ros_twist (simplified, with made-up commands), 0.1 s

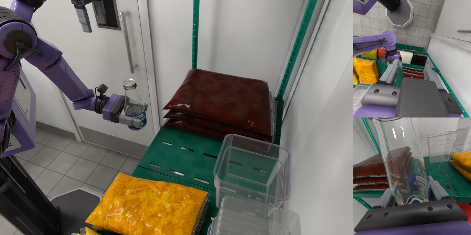R 496 -219 1100, 82 -54 -21, -55 -83 0, 75. L 433 -18 1363, 0 0 -100, 72 70 0, 68. Camera 378 -842 1649, 28 68 -68, 92 -40 -2

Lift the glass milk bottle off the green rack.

right_twist: {linear: {x: 0.032, y: 0.222, z: 0.038}, angular: {x: -0.01, y: 0.00, z: 0.20}}
right_gripper: {position: 0.065}
left_twist: {linear: {x: 0.073, y: -0.015, z: -0.072}, angular: {x: -0.04, y: 0.01, z: -0.67}}
left_gripper: {position: 0.068}
